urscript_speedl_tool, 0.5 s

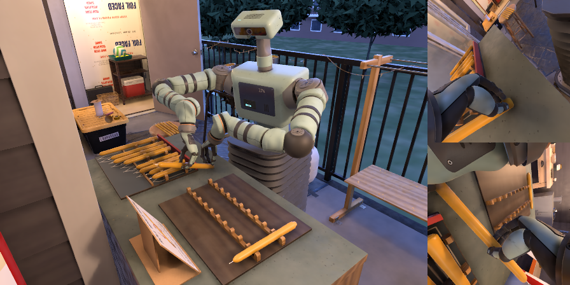R -136 523 901, -52 85 -9, 59 29 -75, 14, tips 13 25 104, 18 52 105, 4 52 105. L -39 580 1004, 4 99 -15, 74 -14 -66, 7, tips 13 -30 104, 18 -49 106, 4 -50 105. Base. Camera 1468, -2 44 90, 100 4 0

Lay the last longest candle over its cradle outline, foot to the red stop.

speedl(in_tool([0.000, -0.009, 0.002, -0.64, -0.03, 0.02]), a=5) # right
rq_move(253) # right
set_thumb([0.000, 0.000, 0.000]) # right
set_index([0.000, 0.000, 0.000]) # right
set_middle([0.000, 0.000, 0.000]) # right
speedl(in_tool([0.002, -0.017, 0.001, -0.59, 0.00, -0.22]), a=5) # left
rq_move(255) # left
set_thumb([0.001, -0.002, 0.001]) # left
set_index([0.000, 0.000, 0.000]) # left
set_middle([-0.002, 0.003, 0.001]) # left
set_base([0.000, 0.001, -0.003])
